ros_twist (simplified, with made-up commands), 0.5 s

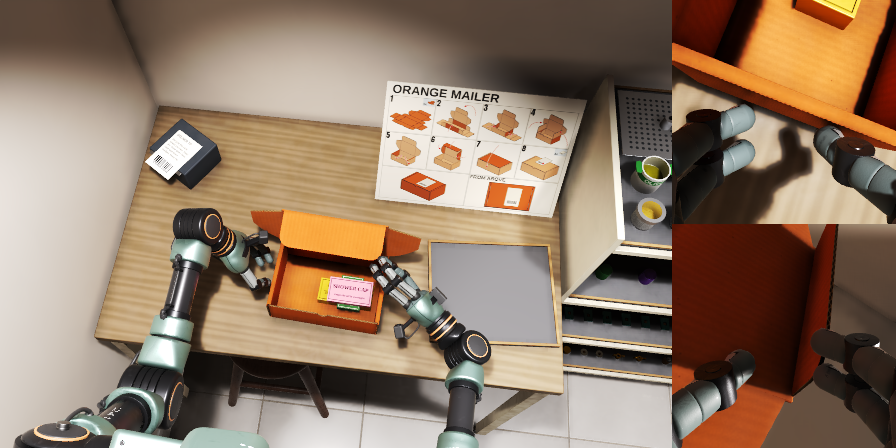R 561 -109 184, 58 80 17, -53 21 82, 33, tips 0 -26 145, 12 24 147, -12 25 147. L 545 142 79, 5 -44 -90, -95 -31 10, 34, tips 0 26 145, 12 -25 147, -12 -25 147. Base. Camera 78 -105 1398, 41 8 -91, 18 -98 0

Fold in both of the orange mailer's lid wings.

right_twist: {linear: {x: -0.003, y: -0.071, z: 0.014}, angular: {x: 0.02, y: 1.17, z: 0.75}}
right_gripper: {position: 0.033}
right_thumb: {thumb_x: 0.000, thumb_y: 0.000, thumb_z: 0.000}
right_index: {index_x: 0.000, index_y: 0.003, index_z: -0.001}
right_middle: {middle_x: 0.000, middle_y: 0.000, middle_z: 0.000}
left_twist: {linear: {x: 0.025, y: 0.093, z: 0.149}, angular: {x: -0.04, y: -0.09, z: -0.39}}
left_gripper: {position: 0.034}
left_thumb: {thumb_x: 0.000, thumb_y: 0.000, thumb_z: 0.000}
left_index: {index_x: 0.000, index_y: 0.000, index_z: 0.000}
left_middle: {middle_x: 0.000, middle_y: 0.000, middle_z: 0.000}
cmd_vel: {linear: {x: 0.000, y: 0.000}, angular: {z: 0.000}}
